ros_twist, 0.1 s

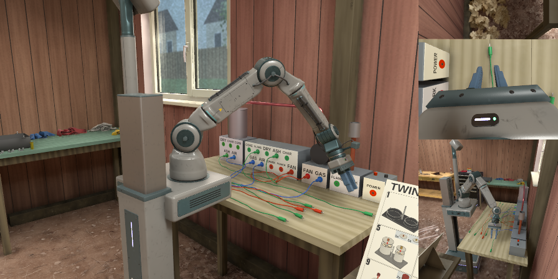R 469 -475 91, -2 -49 -87, -100 3 1, 26. Base. Camera -765 -890 522, 71 67 -19, 68 -73 -2

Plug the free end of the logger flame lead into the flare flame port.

twist: {linear: {x: -0.021, y: -0.112, z: -0.089}, angular: {x: -0.06, y: 0.01, z: -0.23}}
gripper: {position: 0.026}
cmd_vel: {linear: {x: 0.000, y: 0.000}, angular: {z: 0.00}}
